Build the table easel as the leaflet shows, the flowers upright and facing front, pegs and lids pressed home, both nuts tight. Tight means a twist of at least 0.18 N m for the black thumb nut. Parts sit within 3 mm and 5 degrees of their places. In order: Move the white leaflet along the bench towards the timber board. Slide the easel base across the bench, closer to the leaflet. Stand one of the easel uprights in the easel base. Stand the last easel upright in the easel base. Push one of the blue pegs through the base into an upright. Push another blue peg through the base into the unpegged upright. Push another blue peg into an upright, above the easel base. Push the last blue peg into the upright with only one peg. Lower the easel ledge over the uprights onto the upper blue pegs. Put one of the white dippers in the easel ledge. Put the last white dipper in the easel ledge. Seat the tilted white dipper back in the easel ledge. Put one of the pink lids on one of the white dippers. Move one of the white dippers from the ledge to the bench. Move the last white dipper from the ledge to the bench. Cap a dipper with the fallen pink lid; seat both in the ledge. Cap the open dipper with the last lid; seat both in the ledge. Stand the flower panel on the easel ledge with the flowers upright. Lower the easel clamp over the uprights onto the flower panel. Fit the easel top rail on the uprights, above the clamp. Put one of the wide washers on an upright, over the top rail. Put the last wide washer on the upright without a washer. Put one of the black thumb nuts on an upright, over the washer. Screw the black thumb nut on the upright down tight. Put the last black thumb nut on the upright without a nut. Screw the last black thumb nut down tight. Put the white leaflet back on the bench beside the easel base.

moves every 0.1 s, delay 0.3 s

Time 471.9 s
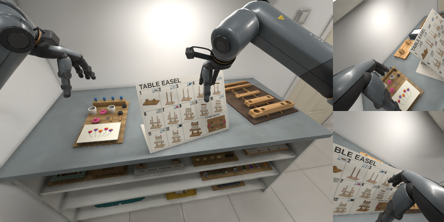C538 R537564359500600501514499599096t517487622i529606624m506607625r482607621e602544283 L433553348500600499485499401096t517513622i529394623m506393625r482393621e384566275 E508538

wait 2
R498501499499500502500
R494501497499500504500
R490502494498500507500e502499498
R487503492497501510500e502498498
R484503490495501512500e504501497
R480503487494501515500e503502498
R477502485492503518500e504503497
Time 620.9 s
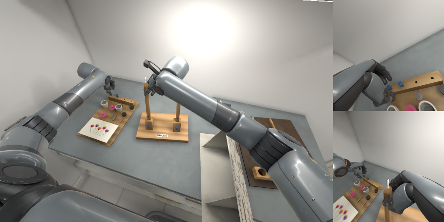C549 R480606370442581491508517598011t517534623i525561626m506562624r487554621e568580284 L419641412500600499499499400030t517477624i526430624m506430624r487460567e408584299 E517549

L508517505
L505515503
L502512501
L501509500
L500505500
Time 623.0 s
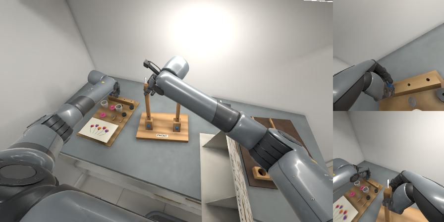C549 R480606370442581491508517598011t517534623i525561626m506562624r487554621e568580284 L424653415500600499499499400009t517466624i525439625m506442625r487460567e416588303 E517549

Lt502482494i499508497m500509496
Li499509497r500500497
Lr500500497
Lt501483494
Lr500500497
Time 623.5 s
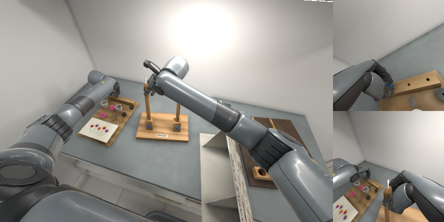C549 R480606370442581491508517598011t517534623i525561626m506562624r487554621e568580284 L424653415500600499499499400006t517463623i525440624m506442625r487460564e416588303 E517549

L500499501
L500497501
L500492500m500509496r500499498
L500485500t502481493i499509497m500510495r500499498
L501480499501502501500r500499498
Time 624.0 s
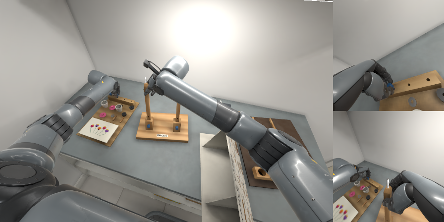C549 R480606370442581491508517598011t517534623i525561626m506562624r487554621e568580284 L424653415500600499499499400006t517463623i525440624m506442625r487459559e416588303 E517549

L502478497502505503500i499510496r500499499
L504480493503508505500t502480492r500499499
L506484490504513508500m500511495r500499499
L507489487506517510500t502478491i499511496
L509493486507519511500t503477491i499512496m500512494
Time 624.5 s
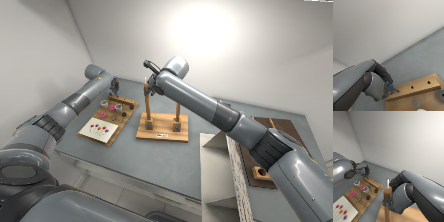C549 R480606370442581491508517598011t517534623i525561626m506562624r487554621e568580284 L424643414497600502494501400005t517463623i525440624m506442625r487458557e412586301 E517549

L510495484508520512500t503476490m500513494
L511496483508520512500e480492483
L512498482508520512500i499513495
L513499480508519512500
L513500478508519512500
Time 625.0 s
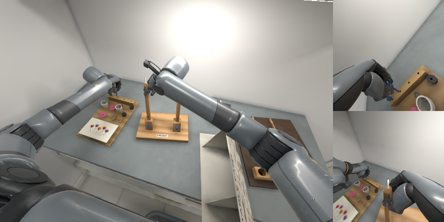C549 R480606370442581491508517598011t517534623i525561626m506562624r487554621e568580284 L428638407480596519460510409005t517463623i525440624m506442625r486457556e401585292 E517549

L515501476509519513500
L517501473509519513500
L518501469509520512500
L519500467509519512500
L522501464510519512500
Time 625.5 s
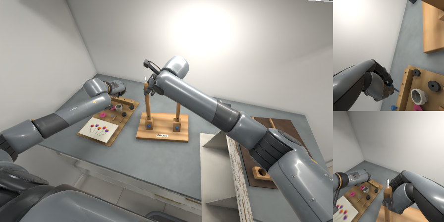C549 R480605370442581491508517598011t517534623i525561626m506562624r487554621e568580284 L436637395469584544428509432005t517463623i525440624m506442625r486457556e392581282 E517549

L524501461510519512500
L525501459510518513500
L526501458510518513500
L527500458511518512500
L527501458511518513500
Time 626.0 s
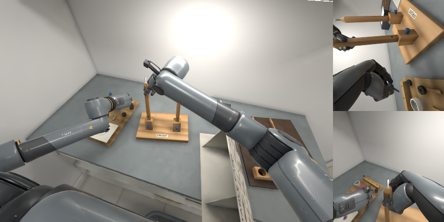C549 R480605370442581491508517598011t517534623i525561626m506562624r487554621e568580284 L447636376473566570407500464005t517463623i525440624m506442625r486457556e386581268 E517549

L527502460511518513500
L528503464511518513500
L526505470512517513500
L524507477512517513500
L523508484511517513500
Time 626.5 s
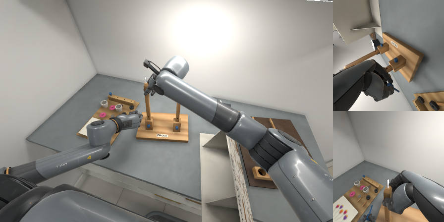C549 R480605370442581491508517598011t517534623i525561626m506562624r487554621e568580284 L462635354486544589402480495005t517463623i525440624m506442625r486457556e384583254 E517549

L519509492510515511500
L514509498509512509500
L510506501506508506500
L505504503502504503500
L502502504501502501500
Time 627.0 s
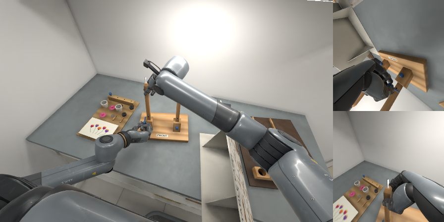C549 R480605370442581491508517598011t517534623i525561626m506562624r487554621e568580284 L475638345507522597411457516005t517463623i525440624m506442625r486457556e386588250 E517549

L500501502
hold
hold
R500504500 L499499499499501500500
R500505499 L498499498499502500500
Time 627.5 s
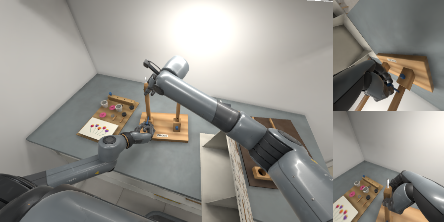C549 R480605370442581491508517598011t517534623i525561626m506562624r487554621e568580284 L477639346512518598414452519005t517463623i525440624m506442625r486457556e388590252 E517549

R500506499 L498499497500502500500
R500507499
L500500500500501499500
hold
hold
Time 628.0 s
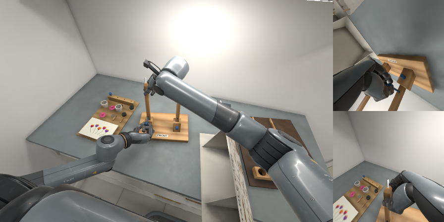C549 R480606370441581491508517598011t517534623i525561625m506562624r487554621e567580284 L477639345514518597415452521005t517463623i525440624m506442625r486457556e387588252 E517549

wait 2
L500500502
L500501504
L500502505
L500501505
L500501506
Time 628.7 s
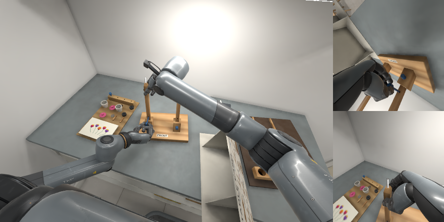C549 R480606370441580491508517598011t517534623i525561625m506562624r487554621e567580284 L477639345515518597414453522005t517463623i525440624m506442625r486457556e387588251 E517549

L500502507
L500502508t503477491m500513493
R500507499t508541478i497464480 L499501508
L499501507
hold
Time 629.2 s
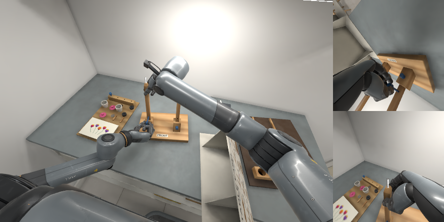C549 R480606370441581491508517598011t517534623i525561626m506562624r487554621e567580284 L477640347515518597414453522005t517463623i525440624m506442625r486457556e387589253 E517549

hold
R500508499 L500501509t505466482i498519492m500518489r500500501
R500509499 L500501511t507458475i498523489m500522486
L499502514499500501500t507458474i498524489m500523486
R499510499 L499502517t507459475
